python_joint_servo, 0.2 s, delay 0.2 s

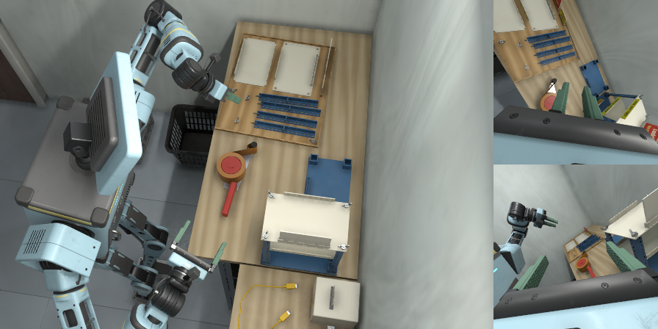R joints 51 54 -26 130 -69 39 -12, 402 -105 346, 24 97 -7, 92 -25 -31, 110. L joints -15 107 64 136 -95 95 116, 385 358 375, 58 24 -78, 73 -57 37, 26. Torso joints 485. Base. Camera 657 -580 1778, -11 45 -89, 98 21 -2
right.servo_j([0.889, 0.936, -0.449, 2.261, -1.208, 0.684, -0.206])
right.gripper.move(0.110)
left.servo_j([-0.263, 1.873, 1.111, 2.378, -1.657, 1.650, 2.020])
left.gripper.move(0.026)
torso.move(0.485)
base.move(0.000, 0.000, 0.000)

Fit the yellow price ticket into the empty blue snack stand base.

right.servo_j([0.887, 0.937, -0.447, 2.260, -1.205, 0.685, -0.210])
left.servo_j([-0.264, 1.876, 1.112, 2.378, -1.657, 1.649, 2.022])
base.move(0.023, 0.069, -0.007)
